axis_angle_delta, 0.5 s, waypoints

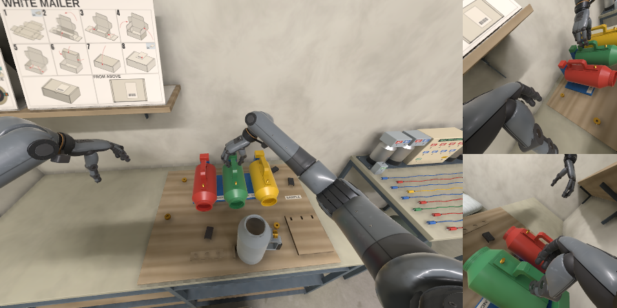R 634 -63 227, -1 2 -100, -1 100 2, 33, tips 16 22 123, 26 72 125, 6 72 125, -13 40 66. L 539 364 337, 0 0 -100, -91 42 0, 87, tips 17 5 123, 28 -98 125, 6 -99 125, -17 -99 121. Base. Head -5 41. Camera 134 -7 723, 75 -6 -66, -9 -100 0

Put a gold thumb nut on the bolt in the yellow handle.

right position: -0.1 -0.1 1.8; rotation: -0.30 0.94 -0.13 0.1; gripper: 3.3; thumb: 0.0 0.0 0.0; index: 0.0 -0.1 0.0; middle: 0.0 -0.1 0.0; ring: 0.0 0.0 0.0
left position: 0.0 0.0 0.0; gripper: 8.7; thumb: 0.0 0.1 0.1; index: 0.0 0.0 0.0; middle: 0.0 0.0 0.0; ring: 0.0 0.0 0.0
base: 0.0 0.0 0.0
head: 0.1 0.0
